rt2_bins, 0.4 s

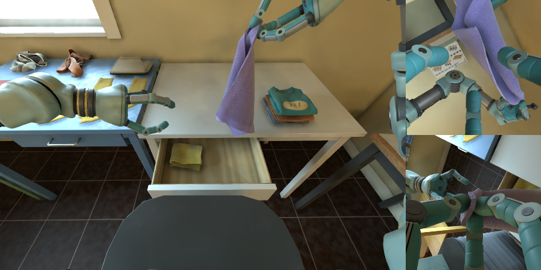R 511 -117 1180, 17 83 -53, -11 -52 -85, 2, tips 0 -12 144, 6 5 143, -6 5 143. L 429 100 1019, 32 -87 -39, 94 33 3, 56, tips 0 35 147, 31 -18 147, -32 -18 147. Base. Head 0 49. Camera 104 1 1295, 66 0 -75, 0 -100 0

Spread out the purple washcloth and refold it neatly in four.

0 127 128 128 128 128 131 255 128 128 128 128 128 128 128 128 128 127 127 128 126 131 129 155 128 128 128 128 128 128 128 128 128 128 128 128 128 128
